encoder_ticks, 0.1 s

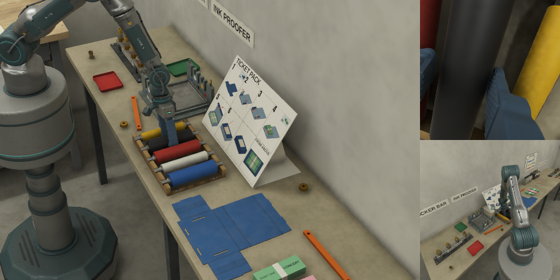R joints 38 46 110 -27 20 -12, 430 -366 35, -1 -19 -98, 2 98 -19, 57. Torso joints 275. Base. Camera -192 -1928 1324, 36 70 -61, 89 -46 -1
2485,2571,3294,1744,2277,1910,57,275,0,0,2048

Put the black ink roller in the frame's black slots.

2485,2570,3297,1738,2270,1917,17,275,0,0,2048
